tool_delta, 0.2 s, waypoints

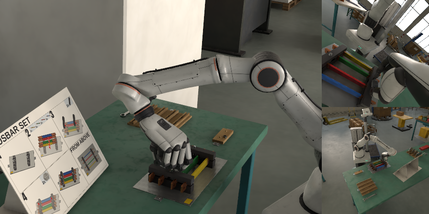R 69 850 1408, 5 100 -3, 87 -6 -49, 0, tips 23 51 155, 26 79 157, 9 64 90, -14 60 80, -31 59 73. Base. Camera 1772, 2 41 91, 100 -4 0

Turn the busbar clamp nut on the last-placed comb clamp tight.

R501499501500501490500t501499500i500502500m500500500r500500500l500500500 B500500500
